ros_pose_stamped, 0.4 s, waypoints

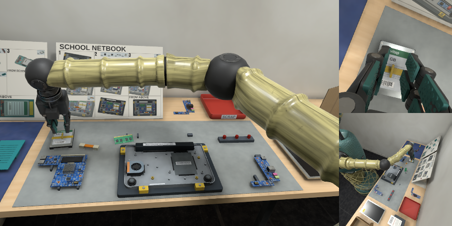R 872 261 58, 34 -4 -94, -13 -99 0, 28. Camera 135 186 540, 78 -35 -52, -36 -93 8
pose: {position: {x: 0.8715, y: 0.2613, z: 0.0582}, orientation: {x: 0.983, y: -0.062, z: 0.175, w: 0.010}}
gripper: {position: 0.0277}

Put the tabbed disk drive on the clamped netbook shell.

pose: {position: {x: 0.8715, y: 0.2619, z: 0.0363}, orientation: {x: 0.983, y: -0.062, z: 0.175, w: 0.010}}
gripper: {position: 0.0148}
